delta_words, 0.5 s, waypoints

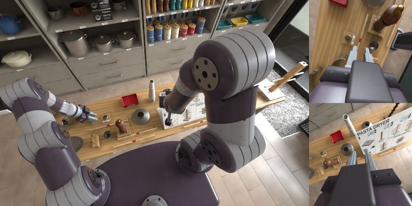R 65 582 380, -4 80 60, 100 -1 7, 26. L -388 786 376, 36 91 18, 41 1 -91, 23. Base. Camera 965, 0 85 53, 100 0 0

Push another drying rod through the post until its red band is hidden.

R right 0 L left 2 down 132 away 4 tipnear 1 cw 7 tipleft 2 B500500500
